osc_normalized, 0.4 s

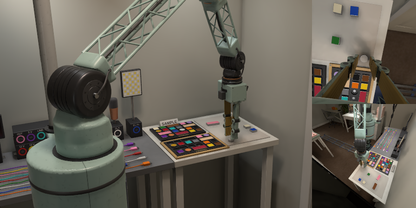R 768 357 49, 0 0 -100, -1 -100 0, 40. Base. Camera -183 -1168 795, 34 88 -32, 93 -37 -4

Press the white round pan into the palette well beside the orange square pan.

[-0.003, 0.000, -0.061, 0.000, 0.000, 0.000, 0.55, 0.000, 0.000, 0.000]
